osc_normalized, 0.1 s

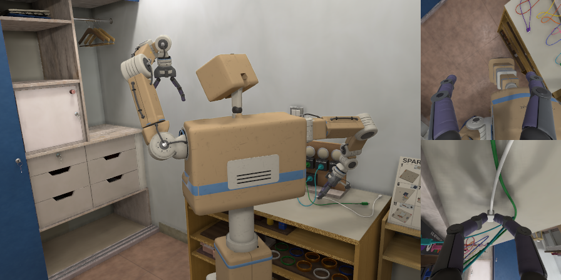R 257 -543 38, 34 42 -84, -78 62 0, 7, tips 0 -13 146, 0 11 146. L 333 196 588, 15 0 -99, 0 -100 0, 126, tips 0 75 146, 0 -74 147. Base. Camera -1090 442 741, 93 -28 -23, -30 -95 -5

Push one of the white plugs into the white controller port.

[-0.031, -0.035, 0.146, -0.003, 0.002, -0.030, 1.00, 0.000, 0.019, -0.009, 0.000, -0.021, -0.015, -0.003, 0.001, 0.000, 0.000, 0.000, 0.000, -1.00, 0.000, 0.000, 0.000, 0.000, 0.000, 0.000, 0.000, 0.000, 0.000]
